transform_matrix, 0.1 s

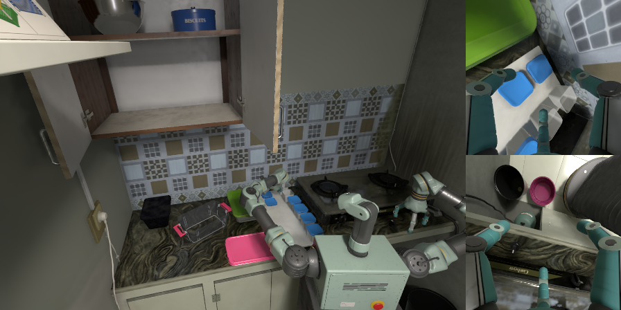R 325 -401 1014, 0 0 -100, 0 100 0, 118, tips 0 -67 147, 58 34 146, -58 34 146. L 717 244 969, 63 18 -75, 73 19 66, 99, tips 0 58 147, 49 -29 147, -50 -28 147. Base. Camera -636 398 1864, 90 6 -43, 4 -100 -4
right matrix: -1.000 0.002 -0.003 0.325 0.002 1.000 0.001 -0.401 0.003 0.001 -1.000 1.014; gripper: 0.118; thumb: 0.000 -0.067 0.147; index: 0.058 0.034 0.146; middle: -0.058 0.034 0.146
left matrix: -0.262 0.728 0.633 0.717 0.965 0.195 0.175 0.244 0.004 0.657 -0.754 0.969; gripper: 0.099; thumb: 0.000 0.058 0.147; index: 0.049 -0.029 0.147; middle: -0.050 -0.028 0.147
base: 0.000 0.000 0.000

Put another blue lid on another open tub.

right matrix: -1.000 0.002 -0.003 0.325 0.002 1.000 0.002 -0.401 0.003 0.002 -1.000 1.014; thumb: 0.000 -0.068 0.146; index: 0.058 0.033 0.146; middle: -0.058 0.033 0.146
left matrix: -0.261 0.729 0.633 0.717 0.965 0.194 0.174 0.243 0.005 0.656 -0.755 0.927; thumb: 0.000 0.057 0.147; index: 0.050 -0.029 0.147; middle: -0.050 -0.029 0.147
